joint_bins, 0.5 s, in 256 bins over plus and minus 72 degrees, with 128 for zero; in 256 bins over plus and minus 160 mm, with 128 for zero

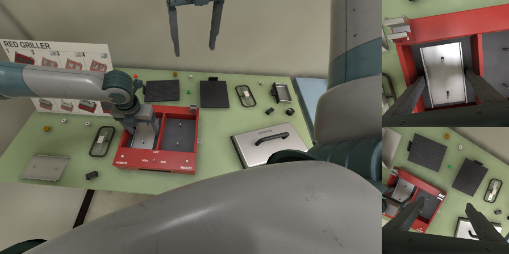R joints 106 38 -81 113 -71 102 -101, 519 -168 316, -1 0 -100, -4 -100 0, 99. L joints 90 26 -109 124 80 -75 77, 449 72 35, 0 0 -100, -39 -92 0, 99. Torso joints 742. Base. Camera 118 -21 589, 46 -16 -87, -32 -95 0

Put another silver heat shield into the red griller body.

115 127 118 111 110 118 121 150 141 135 136 135 144 122 132 198 129 128 128 128
